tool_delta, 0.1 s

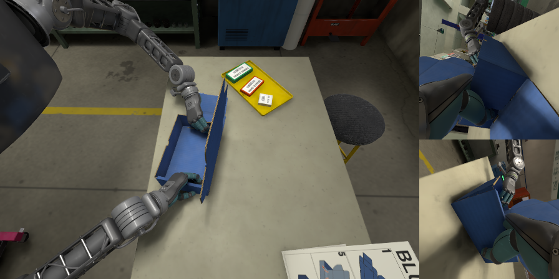R -64 640 173, 61 80 -2, 20 -12 97, 6, tips 20 41 123, 21 61 125, 4 63 125, -13 64 122. L -22 643 416, 58 77 -27, 12 25 96, 0, tips 14 -40 123, 20 -53 125, 4 -55 124, -12 -58 120. Base. Camera 667, -2 87 50, 100 2 0

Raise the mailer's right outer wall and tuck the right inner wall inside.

R508505500501491498494t497514495i500494498m500497499r500498500 L501504500500500500504t500504500i500496500m501496500r500496500 B500500500
